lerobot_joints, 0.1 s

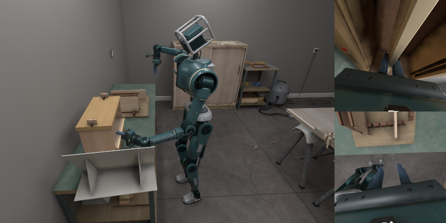R joints 86 113 -63 133 104 -98 21, 248 -429 334, 14 0 -99, 1 -100 0, 38. L joints 16 6 6 70 98 -47 -5, 609 172 109, 77 -63 0, 0 0 100, 12. Torso joints 503. Base. Camera 522 1214 840, -20 -85 -49, -97 23 0
{"right_j1.pos": 85.6, "right_j2.pos": 113.3, "right_j3.pos": -63.2, "right_j4.pos": 133.0, "right_j5.pos": 104.0, "right_j6.pos": -97.7, "right_j7.pos": 21.3, "right_grip.pos": 34, "left_j1.pos": 15.6, "left_j2.pos": 6.3, "left_j3.pos": 5.5, "left_j4.pos": 70.1, "left_j5.pos": 98.3, "left_j6.pos": -46.8, "left_j7.pos": -5.2, "left_grip.pos": 11, "t1.pos": 503.5, "forward.pos": 0.0, "left.pos": 0.0, "turn_left.pos": 0.0}

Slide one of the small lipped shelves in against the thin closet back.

{"right_j1.pos": 85.6, "right_j2.pos": 113.3, "right_j3.pos": -63.3, "right_j4.pos": 133.0, "right_j5.pos": 104.0, "right_j6.pos": -97.7, "right_j7.pos": 21.3, "right_grip.pos": 34, "left_j1.pos": 21.8, "left_j2.pos": 5.2, "left_j3.pos": 5.8, "left_j4.pos": 61.8, "left_j5.pos": 99.0, "left_j6.pos": -47.2, "left_j7.pos": -8.6, "left_grip.pos": 0, "t1.pos": 503.6, "forward.pos": 0.0, "left.pos": 0.0, "turn_left.pos": 0.0}
